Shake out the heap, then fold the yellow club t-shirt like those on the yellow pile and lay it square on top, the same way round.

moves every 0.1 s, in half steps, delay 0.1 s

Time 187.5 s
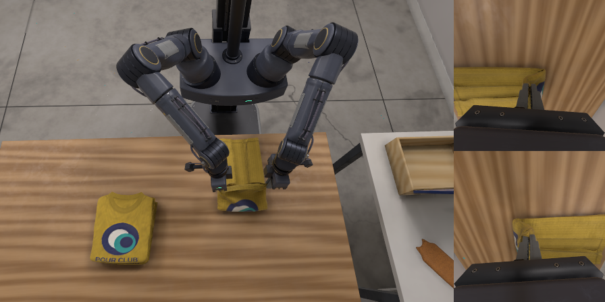C568 R510748316513598482495518598002e451659377 L553748317488597481505481402005e583647390

R495514546488500500500 L498514551488500500500
R496516550487500500500 L497516554488500500500
R496516550487502500500 L499518553488500500500
R496518550488502500500 L496518555488500500500
R496518550491500500500 L497518552488500500500
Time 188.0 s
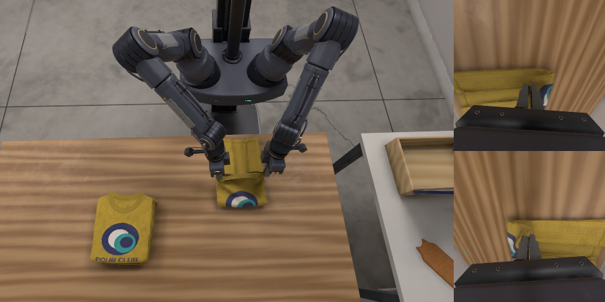C568 R508752328514595472495529596002e450651384 L552752330489595471505471404005e582641398

R495520553491500500500 L497520552490500499500
R497520552488500500500 L497520554490500499500
R497520552488500500500 L496520555490500499500
R496520550491500500500e521486509 L497522554490500499500
R494522551491500500500e515494503 L497524554490500499500
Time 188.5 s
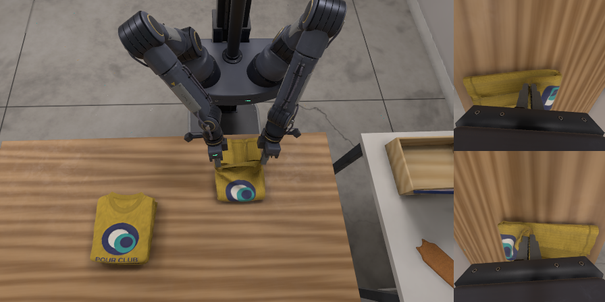C568 R507758341514592463495538592002e456645390 L551758344489592462505462408005e572637404

R494524551489502501500 L497522552490500499500
R497524552488502500500 L497522552490500499500
R496522548488500500500 L497522549490500499500
R499520544490500499500 L497522545491498500500
R499514532493500499500 L499516532493498499500
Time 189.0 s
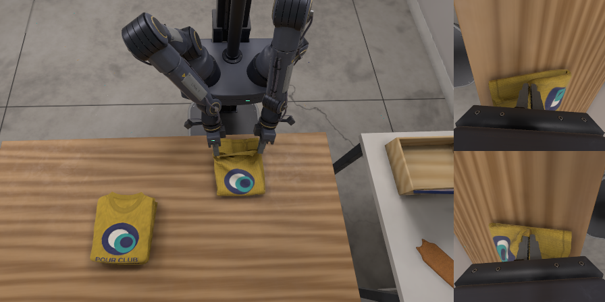C568 R506764354514588455495546589002e457646387 L549764357490588453504454412005e550638408

R501510522496500500500 L501510522495500498500
R500504512 L500506513
R500500504
hold
hold
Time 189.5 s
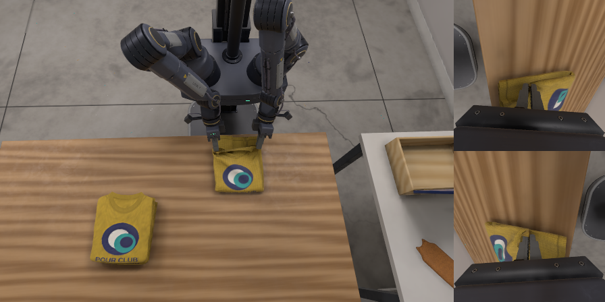C568 R506767359515586452495549587002e456650383 L549767362491586450504450413005e541642409

hold
L503498501
hold
R501500502 L503500501
hold
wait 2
